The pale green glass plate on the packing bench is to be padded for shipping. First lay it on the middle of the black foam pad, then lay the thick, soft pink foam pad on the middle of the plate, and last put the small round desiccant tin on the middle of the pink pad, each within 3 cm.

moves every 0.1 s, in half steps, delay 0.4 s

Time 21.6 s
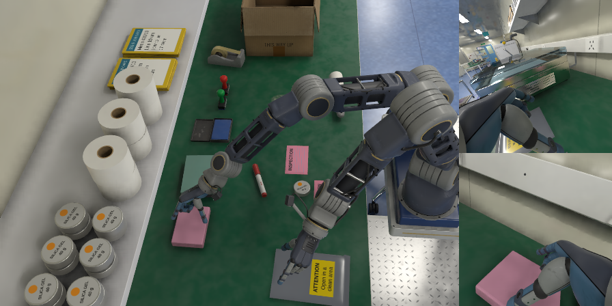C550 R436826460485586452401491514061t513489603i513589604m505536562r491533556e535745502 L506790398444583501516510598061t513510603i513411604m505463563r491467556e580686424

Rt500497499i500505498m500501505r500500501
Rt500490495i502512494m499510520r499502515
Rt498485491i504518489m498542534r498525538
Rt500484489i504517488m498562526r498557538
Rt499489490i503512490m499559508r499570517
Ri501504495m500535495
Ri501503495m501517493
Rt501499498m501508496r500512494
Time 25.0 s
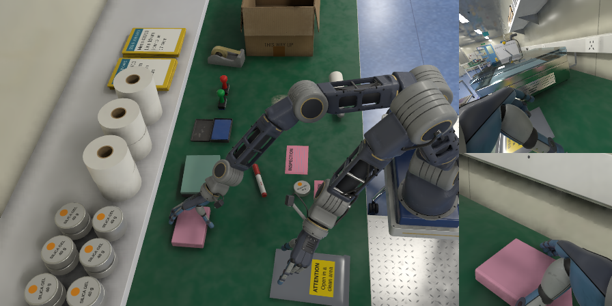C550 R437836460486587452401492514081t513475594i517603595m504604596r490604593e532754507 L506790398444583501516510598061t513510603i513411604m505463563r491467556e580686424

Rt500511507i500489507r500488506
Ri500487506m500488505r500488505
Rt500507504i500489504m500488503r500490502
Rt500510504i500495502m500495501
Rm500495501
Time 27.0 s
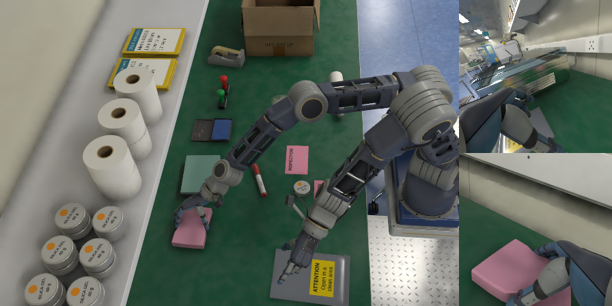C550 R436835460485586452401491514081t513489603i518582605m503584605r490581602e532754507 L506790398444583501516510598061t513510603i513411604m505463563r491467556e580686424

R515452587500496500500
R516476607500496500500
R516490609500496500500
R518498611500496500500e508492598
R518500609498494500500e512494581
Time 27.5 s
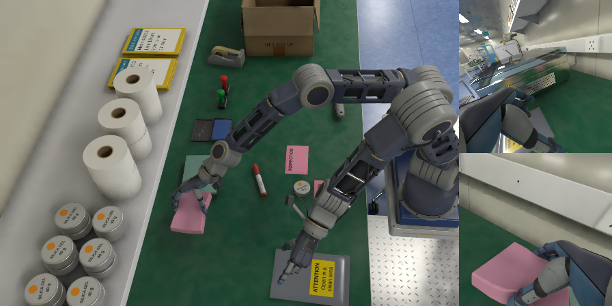C550 R437819468486586452401491513078t513490604i518580605m503582605r489579602e535739507 L506790398444583501516510598061t513510603i513411604m505463563r491467556e580686424

R516504597
R514508583500496500500
R511512565 L502498500
R507510548500498500500
R505506523
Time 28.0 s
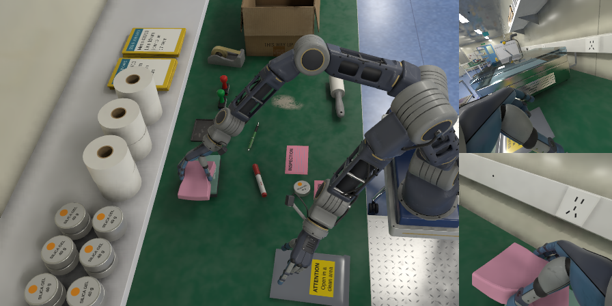C550 R441817497488586451401491509078t513491604i518580605m503582605r489579602e537734534 L506790398444583501516510598061t513510603i513411604m505463563r491467556e581686424

R503500510
hold
hold
hold
R502498500
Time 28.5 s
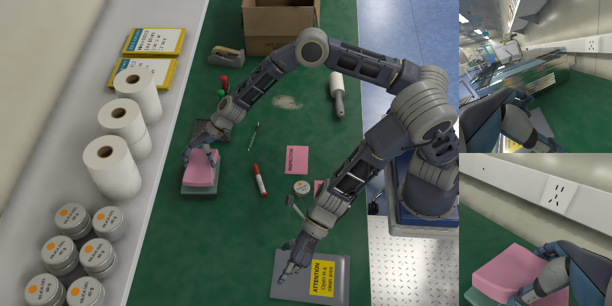C550 R443820510489586450401491507078t513491604i518580605m503582605r489579602e539735544 L506790398444583501516510598061t513510603i513411604m505463563r491467556e581686424

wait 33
R502500500
R502516500
R502532500
R502536502
R502528502m500499500
R502516500t499501500i500504499m500505499r500504499
R504506499t499493496i500515495m500514495r500514497
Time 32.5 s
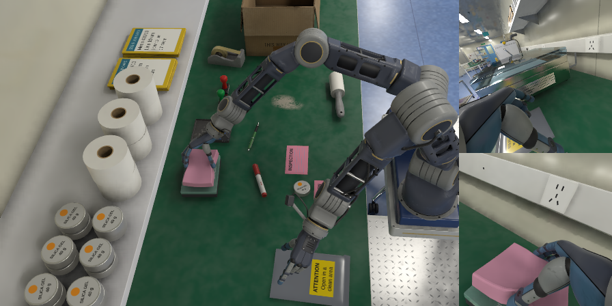C550 R443821509489586451401491507078t513491604i518580605m503582605r489579602e539737545 L506790398444583501516510598061t513510603i513411604m505463563r491467556e581686424

Rt499488493i500520492m500516494r500520494
Rt499488493i500517492m500514494r501516495
Rt498491494m500509496r500512494
Rt500497497i500503498r500506497
Rr500502498
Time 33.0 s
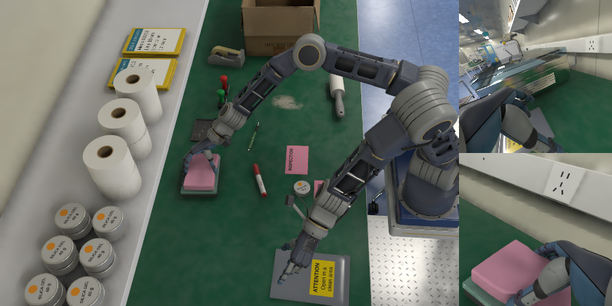C550 R443828509489586450401491507081t514487602i518586604m503588604r489585601e538742548 L506790398444583501516510598061t513510603i513411604m505463563r491467556e581686424

Rt501501500
hold
hold
Rt501499500
hold
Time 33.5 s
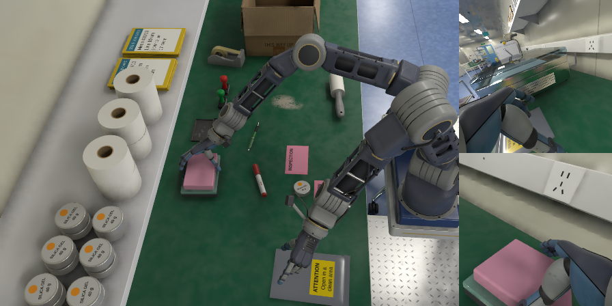C550 R443828510489586451401491507081t511477596i518602596m503603597r490603594e538743548 L506790398444583501516510598061t513510603i513411604m505463563r491467556e581686424

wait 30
R502496500
R502488500
R502478500
R502464500
R504454499
R512446500
R521450505t500503502i500494504m500494504r500496504
R531466502500504500500t500512507i500488507m500488507r500490507e522466523
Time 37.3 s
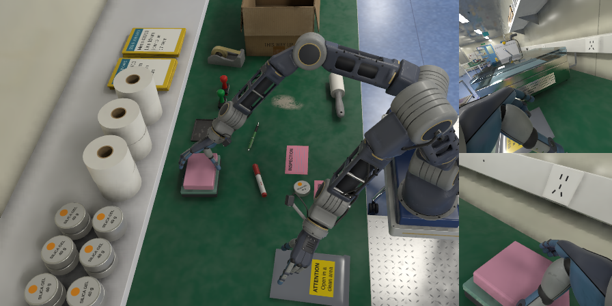C550 R443825510489586451401491507081t512476596i518602596m503603597r490603594e538741547 L506790398444583501516510598061t513510603i513411604m505463563r491467556e581686424

R538486495500508500500i500488507m500487507r500489507
R541494492500508498500i500489506m500487504r500487505
R540488494500508498500t500508503i500495502m500495501r500495502
R539484490500508500500i500497501m500496500r500497501
R561492487502516500500i500497501r500497500
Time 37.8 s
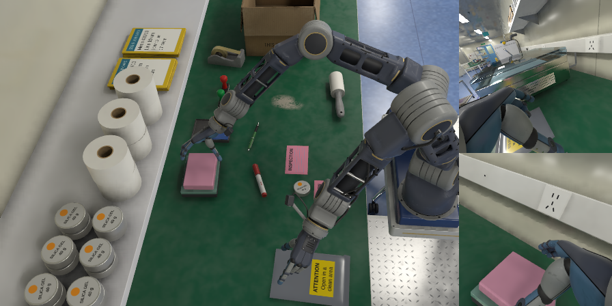C550 R447814510488586451401491508081t512480598i518597600m503598601r490599597e542730547 L506790398444583501516510598061t513510603i513411604m505463563r491467556e581686424

R588496479502526500500
R601496475500532500500r500497500
R603496473500534500500t500501500e516514528
R603498475500534500500e505508509
R605498475502534500500e495500495
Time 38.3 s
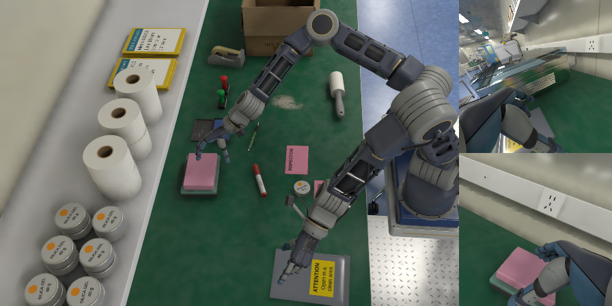C550 R458812507484587453402492518081t512492604i518587605m503586605r490588602e550738569 L506790398444583501516510598061t513510603i513411604m505463563r491467556e581686424

R605500475502534500500e485498480
R605502473502534498500e475498467
R605504473502534498500e465502455
R603506473504534497500e457506442
R600520475504534497500e449524429
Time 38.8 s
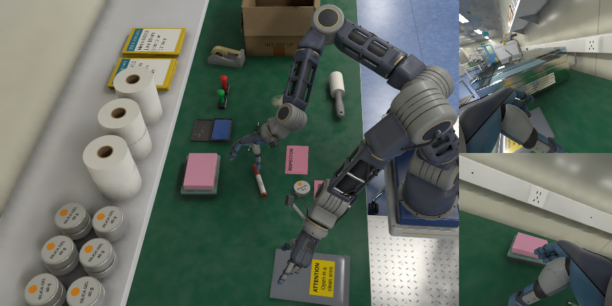C550 R485811501470587460412492547079t512494604i518585606m503585605r490585602e554741576 L506790398444583501516510598061t513510603i513411604m505463563r491467556e580686424

R594536476502532498500e446518409
R578546479502530498500e449506396
R560552485504526497500e458502395
R543550490504518497500e471502413
R527540494502510498500e483500440
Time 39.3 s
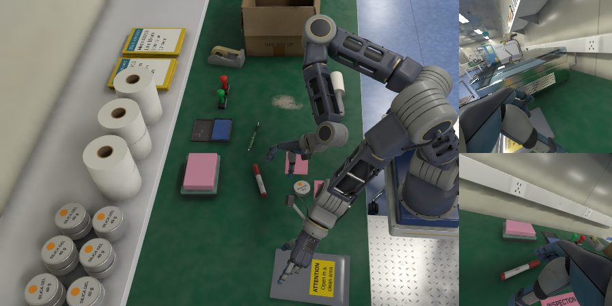C550 R514814494459587473433492574079t512494604i518585606m503585605r490585602e542744559 L506790398444583501516510598061t513510603i513411604m505463563r491467556e581686424

R516522498e493498465
hold
L502498502
hold
hold
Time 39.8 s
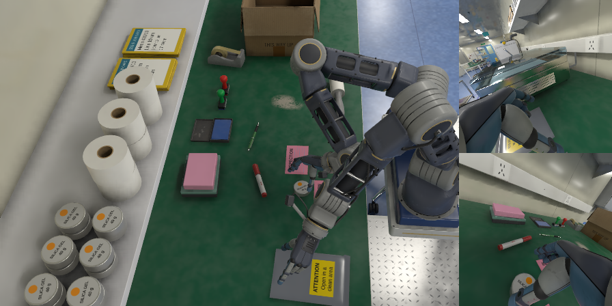C550 R526825491456588481446491584079t512494604i518585606m503585605r490585602e536744541 L506790398444583501516510598061t513510603i513411604m505463563r491467556e580686424

R502500500 L502498500
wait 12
R502520502e496504484
R502540502e493508467
R502544500e492504459
R502534500e495500464
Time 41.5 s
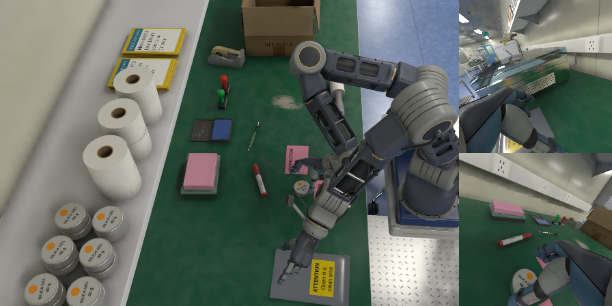C550 R527826491456588481447491584079t512494604i518585606m503585605r490585602e535744539 L506790398444583501516510598061t513510603i513411604m505463563r491467556e580686424

R502518500e498498474
Re501500490
hold
Rt500507501i500495500m500493501r500493500
Rt500513501i500489500m500487501r500487500
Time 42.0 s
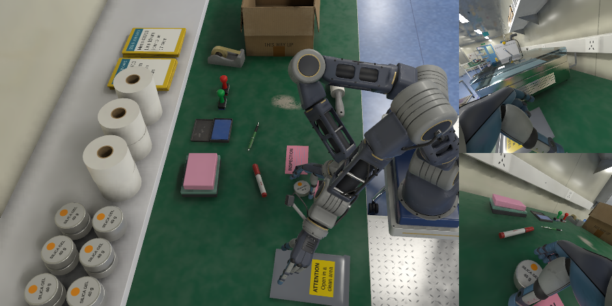C550 R527835491456588481447491584079t512494604i518585606m503585605r490585602e534745532 L506790398444583501516510598061t513510603i513411604m505463563r491467556e580686424

Rt500512500i500490499m500488500r500487500
Rt500509499i500491499m500494499r500495500
Rt500501500i500496500m500495500r500496500
Rt501500500i500499500m500499500r500495500
Rt501506500i500497500m500498500
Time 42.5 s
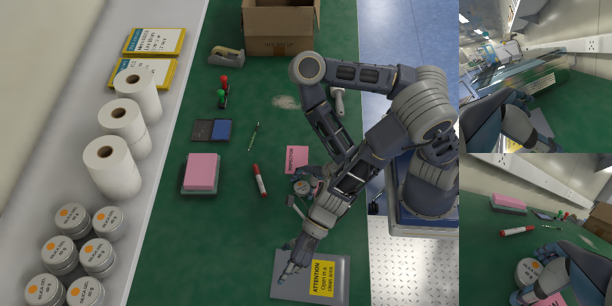C550 R527836491456588481447491584062t512502605i518576606m503576606r490576602e534745531 L506790398444583501516510598061t513510603i513411604m505463563r491467556e581686424

Rt501513499i500494500m500498500
Rt500515499i500492500m500497500
Rm500496500
Rt500514498i499490499m500493499r500497500
Rt500513499
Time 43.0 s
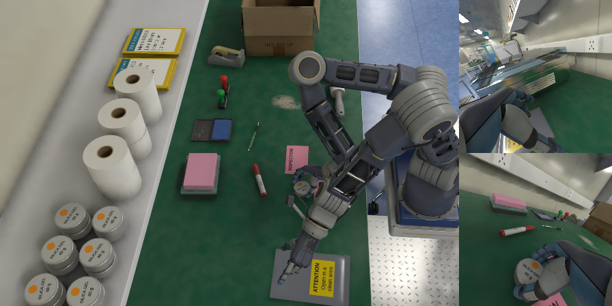C550 R527836491456588481447491584052t513507605i518571605m503572605r490568602e534745531 L506790398444583501516510598061t513510603i513411604m505463563r491467556e581686424

Ri499491499m500494499r500498500
Rt500511499i500493500m501496499
Rt500510500i500495500
Rt500509500m501497500
R494488501
R486472504t501511499i499494500m500496500
R473452508t501514499i499493500
R461434510500502500500t501515498i499492499m500495499e527432534
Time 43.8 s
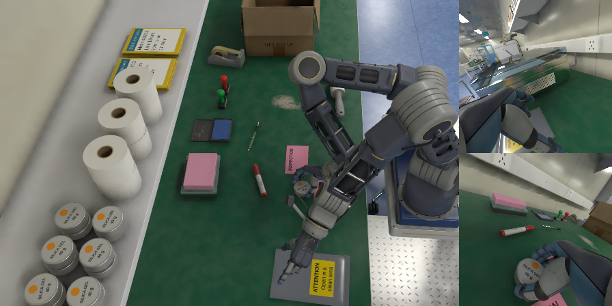C550 R527836491456588482447491584051t512507604i518570605m503571605r490566602e534745531 L506790398444583501516510598061t513510603i513411604m505463563r491467556e581686424

R445426512t501513499e534428541
R432430516500504500500t501512499i500493499e536436539
R418448520500506500500t500508499i500500501m500495499e529456534
R408468521500506500500t499505500i500502501m500496500r500499500e518482524
R400486523500506500500t498503500i500502500e505502520
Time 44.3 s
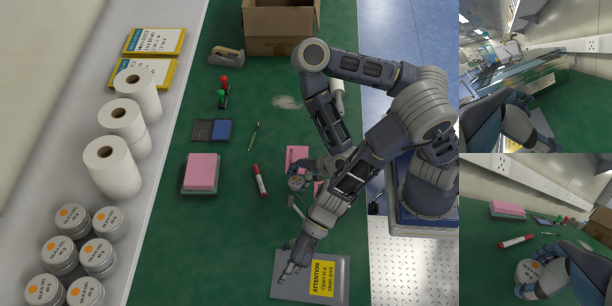C550 R521827492456588482447491584050t513508605i518570605m503571606r490566602e537734535 L506790398444583501516510598061t513510603i513411604m505463563r491467556e581686424

R398494523500506502500t498502500i500502500m501497500e498512512
R398498523500506502500t499502500i500502500m501497499e493518507
R400498523500506500500t499503500i500501500m501496499e488526502
R400496523500508500500t500506500i500499500e486528498
R400498523498506502500t500509499i500497499m500495499e483534492
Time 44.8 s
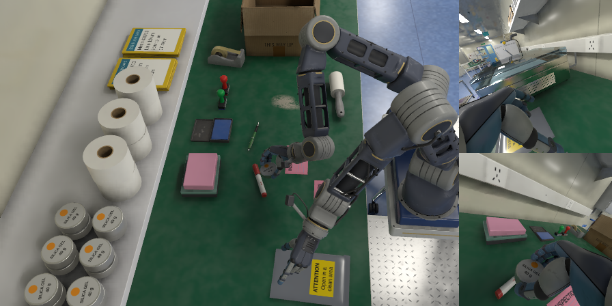C550 R498815497456588484451491587049t513508605i518568606m503573606r489567602e543725544 L506790398444583501516510598061t513510603i513411604m505463563r491467556e580686424

R400498523498506502500t500511499i500496499e482536488
R402500522500506502500t500509499i500498500e479542483
R410500519500506502500t500507500
R422502517t500505500i500501501m500495500
R440500515500504500500t499503500i500502500m500496500
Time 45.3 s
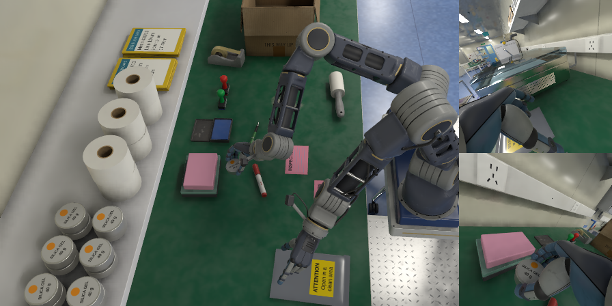C550 R467816504455588486457492590049t512508604i518567605m503572605r489567602e539734543 L506790398444583501516510598061t513510603i513411604m505463563r491467556e580686424

R453500511
R473498506t500502500
Rt500503500i500499500
Rt500505500i500498500m501495499
R502498500t500507500i500497500
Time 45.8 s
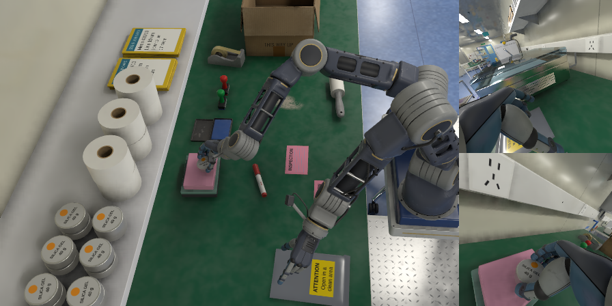C550 R447816509454588489461492592049t512508604i518567606m503572606r489567602e536742538 L506790398444583501516510598061t513510603i513411604m505463563r491467556e580686424

R502498502500502502500
R502498500t500506500i500499500
R502498500500500500500t499505500i500501500m500496499
hold
Rt499504500
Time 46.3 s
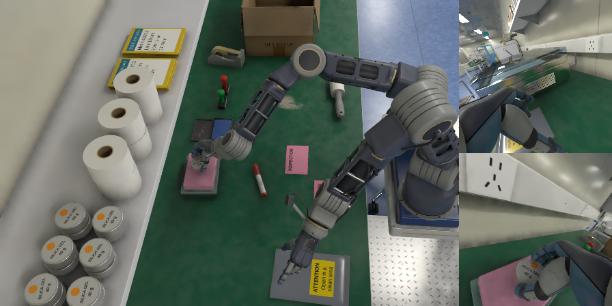C550 R443816509454588489461492592049t512508605i518567605m503572605r489567602e535744537 L506790398444583501516510598061t513510603i513411604m505463563r491467556e580686424

Rt500505500
Rt500506500
Rt500507500i499499500
hold
Rm500495500
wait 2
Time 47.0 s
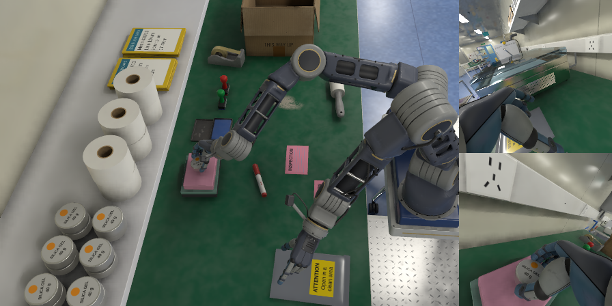C550 R443816509454588489462491592049t512508605i518567605m503572605r489567602e535744537 L506790398444583501516510598061t513510603i513411604m505463563r491467556e580686424

hold
Rt500505499m500496499
Ri500501500
Rt500505500
Rt500504500
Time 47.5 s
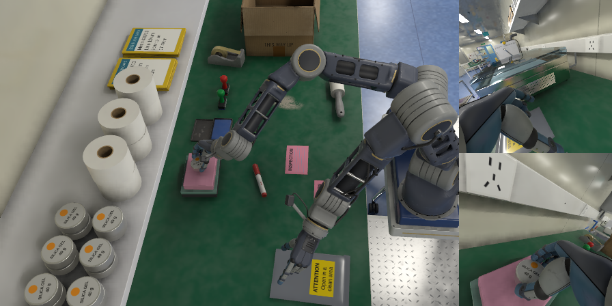C550 R443816509454588489462491592049t512508605i517566605m503572606r489567602e535744537 L506790398444583501516510598061t513510603i513411604m505463563r491467556e580686424

Rt500503500
Ri500501500m501497500
hold
Rt499504500m501496500
Rt500505500i501500500
Rt500506500i501499500m500496499
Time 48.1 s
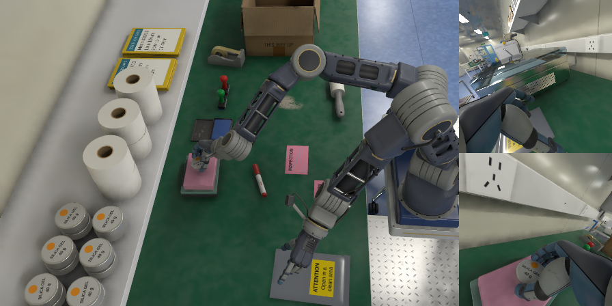C550 R443816509454588489462491592049t512508604i517567605m503572605r489567602e535744537 L506790398444583501516510598061t513510603i513411604m505463563r491467556e580686424

Ri500499500
Rt500505500
hold
hold
hold
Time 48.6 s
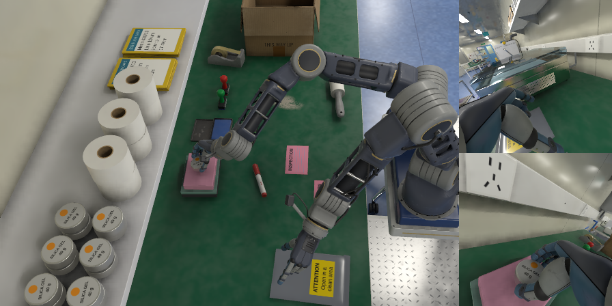C550 R443816509454588489462491592050t512508604i518567605m503572606r489567602e535744537 L506790398444583501516510598061t513510603i513411604m505463563r491467556e580686424

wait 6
R502508500
R502520500
R502524500
R502518500t500503500m500497500
Rt500501500m500499500
Rt500499500i500501500m500501500r500501500
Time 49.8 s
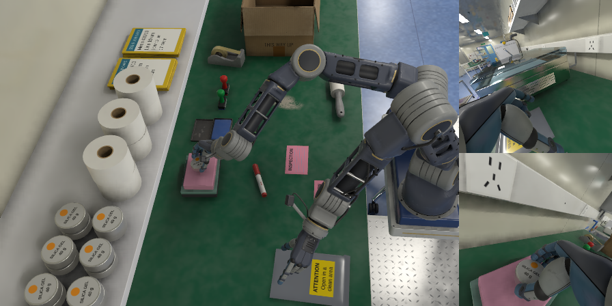C550 R443817509454588489462491592049t512508604i518567605m503572605r489567602e535744537 L506790398444583501516510598061t513510603i513411604m505463563r491467556e580686424

R502500500t500497500i500504500m500503500r500504500
Rt500495500i500506500m500505500r500506500
Rt500488500i500515500m500514500r500514500
Rt500490500i500516500r500513500
Ri500513499m500505500r500510500
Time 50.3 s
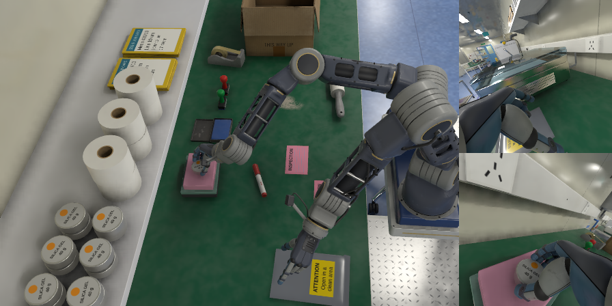C550 R443821509454588489462491592051t512507604i518567605m503573605r489567602e534746536 L506790398444583501516510598061t513510603i513411604m505463563r491467556e580686424

Ri500503500
Ri500498500
hold
hold
hold
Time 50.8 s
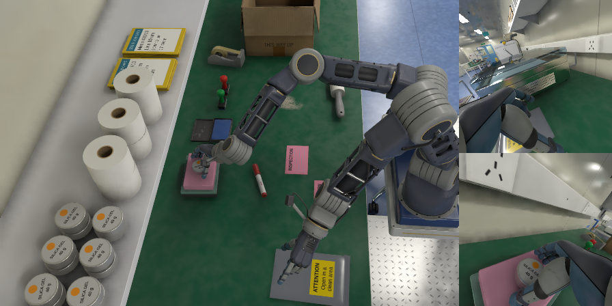C550 R443821509454588489462491592078t512495605i518586605m503586606r489582602e534747536 L506790398444583501516510598061t513510603i513411604m505463563r491467556e580686424

hold
R502488502
R502476502
R502462500
R502452500t500495499i500505500m500506500r500506500e507478507
R508438501e512468512
R521430503i500504499
R547434503
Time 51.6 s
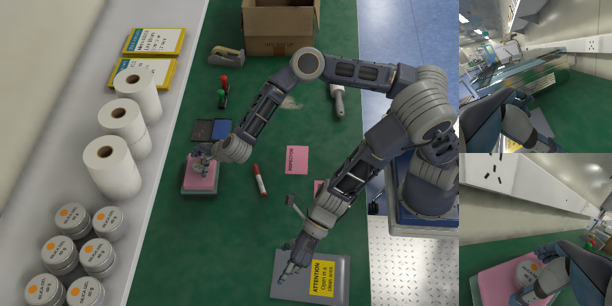C550 R443819509454588489462491592077t512495604i518583605m503584606r489584602e534745536 L506790398444583501516510598061t513510603i513411604m505463563r491467556e580686424

R571444504i500501500
R588460505
R594474507e537444535
R590480505e535454531
R582482506e534458523
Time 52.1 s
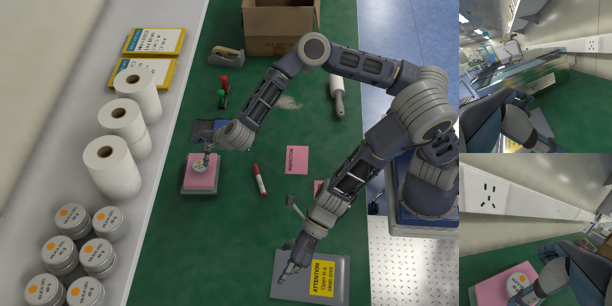C550 R448804510453588489462491592081t512490603i518588604m503590606r489589603e539734540 L506790398444583501516510598061t513510603i513411604m505463563r491467556e581686424

R569486504e531464516
R557488504e524472511
R543490502
R529492502
R514496502
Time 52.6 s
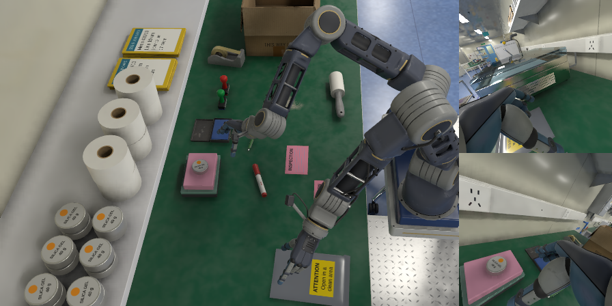C550 R471796511453588489462491592081t512490603i518589604m503590606r489590603e549719548 L506790398444583501516510598061t513510603i513411604m505463563r491467556e580686424

R506498501
hold
hold
hold
hold
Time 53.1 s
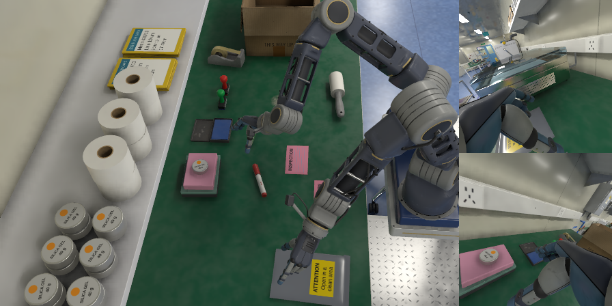C550 R481795512453588489462491592081t512490603i518589604m503590606r489590603e553713550 L506790398444583501516510598061t513510603i513411604m505463563r491467556e580686424

hold
hold
hold
hold
hold
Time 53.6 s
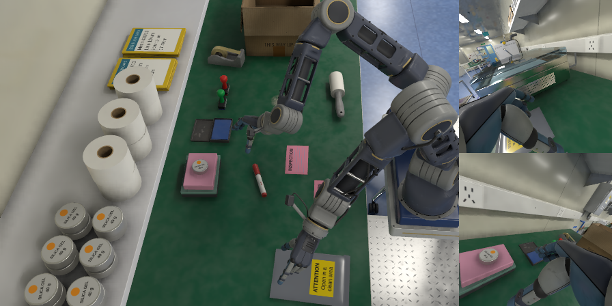C550 R481795512454588489462491592081t512490603i518589604m503590606r489590603e553713550 L506790398444583501516510598061t513510603i513411604m505463563r491467556e580686424

hold
hold
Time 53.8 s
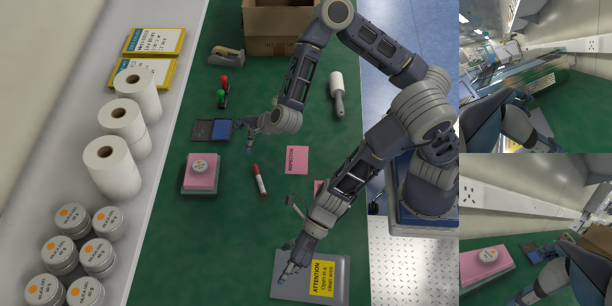C550 R481795512454588489462491592081t512490603i518589604m503590606r489590603e553713550 L506790398444583501516510598061t513510603i513411604m505463563r491467556e580686424

hold
hold
hold
hold
hold
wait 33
done
